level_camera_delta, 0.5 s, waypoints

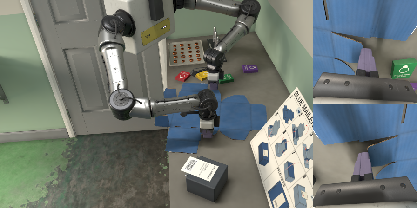R 117 920 1004, 0 100 -1, 21 1 98, 0. L 191 920 1349, 0 100 1, 21 -1 98, 0. Base. Camera 1776, -6 59 80, 99 11 0

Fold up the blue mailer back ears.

R511468545515500497500 L491468455484499503500 B500500500
